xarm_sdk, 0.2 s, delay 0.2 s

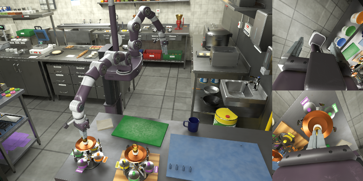R -58 -726 221, 0 0 -100, -89 45 0, 6. L 317 387 394, 19 -11 -98, 32 -93 16, 94. Base. Camera 505 -1510 1041, -23 84 -50, 97 23 -5
right.set_servo_cartesian([-58.2, -725.7, 221.0, 180.0, -0.1, -117.1])
right.set_gripper_position(51)
left.set_servo_cartesian([316.8, 387.3, 393.8, 170.6, -8.0, 20.5])
left.set_gripper_position(850)
base.move(0.0, 0.0, 0.0)

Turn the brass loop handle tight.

right.set_servo_cartesian([-57.4, -726.1, 220.4, 179.9, -0.1, -123.9])
right.set_gripper_position(0)
left.set_servo_cartesian([316.9, 387.1, 393.8, 170.7, -8.0, 20.5])
base.move(-0.2, 0.0, 0.0)
